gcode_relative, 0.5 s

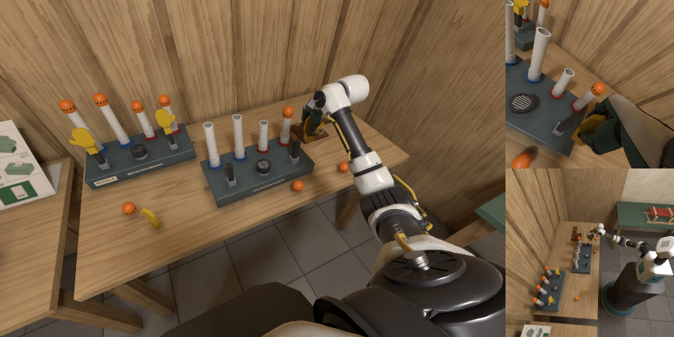R 537 -479 239, -1 0 -100, 100 -3 -1, 7, tips 15 34 124, 21 56 126, 4 54 125, -13 51 122, -28 52 110. Base. Head -25 48. Camera 65 -39 721, 60 -28 -75, -42 -91 0

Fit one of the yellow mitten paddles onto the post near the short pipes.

G91 G1 X16.4 Y23.2 Z-5.4 A-0.1 B-0.2 C8.1 S0.0
